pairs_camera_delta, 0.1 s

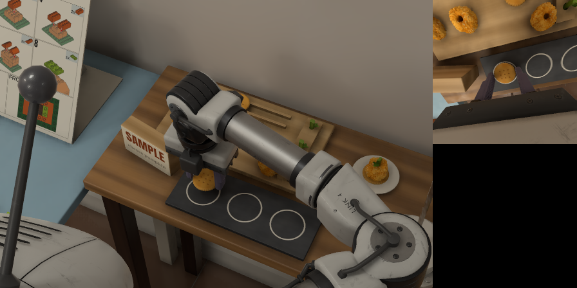R -19 55 1243, 6 55 84, 89 35 -29, 45. Camera 1840, -3 -61 -79

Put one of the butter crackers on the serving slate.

position x=-3 y=+9 z=+3 rotation rx=-0.2 ry=+0.4 rz=-0.3 grip=-3
